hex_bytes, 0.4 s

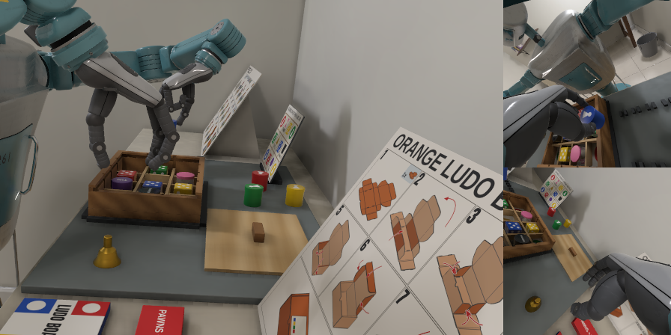R -145 162 585, 0 100 0, 91 0 42, 47, tips 15 16 124, 21 78 125, 4 78 125. L -154 193 1060, 0 100 -1, 86 0 51, 10, tips 14 -41 123, 21 -93 126, 5 -40 64. Base. Camera 347, 3 26 96, 99 -10 0

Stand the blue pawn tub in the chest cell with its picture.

8008008008008008008228008008008008008008008008006F75E983F80681AE39E9B800800800800800800800800800800800800
